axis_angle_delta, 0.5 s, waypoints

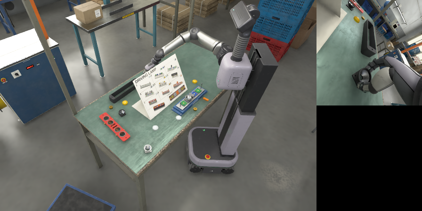R 607 -237 843, 0 0 -100, 94 33 0, 39, tips 13 11 104, 20 62 105, 5 63 105, -8 35 48. Base. Camera 493 1082 1915, 2 -68 -74, -100 -4 1

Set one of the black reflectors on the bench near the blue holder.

position: -1.7 0.5 10.8; rotation: 0.14 -0.23 -0.96 0.6; gripper: 2.3; thumb: 0.1 2.0 -0.4; index: -0.1 -1.0 -0.2; middle: 0.0 -1.0 -0.3; ring: 0.0 0.0 0.0
base: 0.0 0.0 0.0
